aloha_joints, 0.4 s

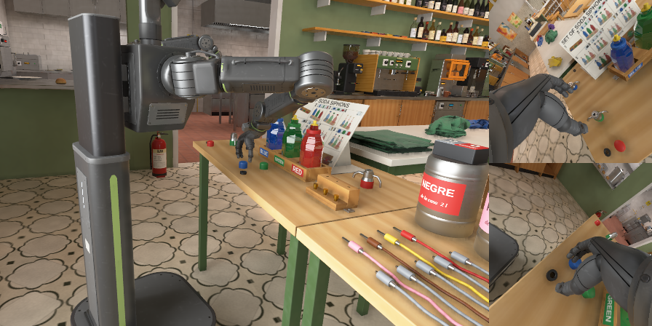R joints 100 50 -124 128 86 -29 -12, 367 -82 814, 1 -1 -100, 8 100 -1, 50, tips 12 8 105, 20 71 106, 5 71 105, -8 34 55, -18 33 50. L joints 122 66 -107 100 97 -65 13, 544 301 1052, 0 0 -100, -93 36 0, 63, tips 13 -2 105, 20 -77 105, 5 -77 105, -8 -34 55, -18 -33 50. Torso joints 637. Base. Camera -359 -973 1123, 61 75 -28, 78 -62 5
[2.131, 1.154, -1.861, 1.743, 1.687, -1.127, 0.230, 0.78, 0.013, -0.002, 0.105, 0.020, -0.077, 0.105, 0.005, -0.077, 0.105, -0.008, -0.034, 0.055, -0.018, -0.033, 0.050, 1.739, 0.875, -2.156, 2.229, 1.496, -0.512, -0.215, 0.63, 0.012, 0.008, 0.105, 0.020, 0.071, 0.106, 0.005, 0.071, 0.105, -0.008, 0.034, 0.055, -0.018, 0.033, 0.050, 0.637, 0.000, 0.000, 0.000]

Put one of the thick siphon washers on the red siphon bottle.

[2.131, 1.155, -1.861, 1.744, 1.687, -1.126, 0.230, 0.78, 0.013, -0.002, 0.105, 0.020, -0.077, 0.105, 0.005, -0.077, 0.105, -0.008, -0.034, 0.055, -0.017, -0.033, 0.050, 1.708, 0.865, -2.162, 2.214, 1.473, -0.493, -0.211, 0.63, 0.012, 0.007, 0.105, 0.020, 0.071, 0.106, 0.005, 0.071, 0.105, -0.008, 0.034, 0.056, -0.017, 0.033, 0.049, 0.637, 0.000, 0.000, 0.000]
